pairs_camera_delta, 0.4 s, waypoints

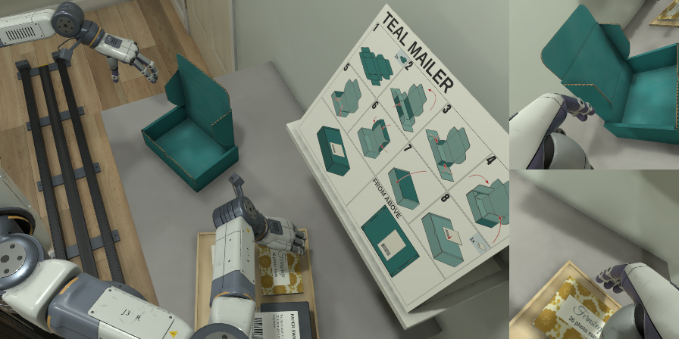R 42 177 1089, -10 54 84, 98 -10 18, 96, tips 15 -16 121, 21 110 122, 3 110 123, -13 111 119, -28 108 100. L -339 -257 1273, 17 57 81, -98 -1 22, 96, tips 15 12 123, 23 -105 124, 6 -106 126, -10 -41 66, -21 -39 60. Base. Camera 1096, 0 -55 -83

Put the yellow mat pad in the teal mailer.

R: position x=+19 y=+14 z=-14 rotation rx=-1.4 ry=+8.1 rz=+1.8 thumb thumb_x=+0 thumb_y=+0 thumb_z=+0 index index_x=+0 index_y=+0 index_z=+0 middle middle_x=+0 middle_y=+0 middle_z=+0 ring ring_x=+0 ring_y=+0 ring_z=+0 | L: position x=+0 y=+0 z=+0 thumb thumb_x=+0 thumb_y=+0 thumb_z=+0 index index_x=+0 index_y=+0 index_z=+0 middle middle_x=+1 middle_y=+0 middle_z=+0 little little_x=+0 little_y=+0 little_z=+0 | base forward=+0 left=+0 turn_left=+0.0
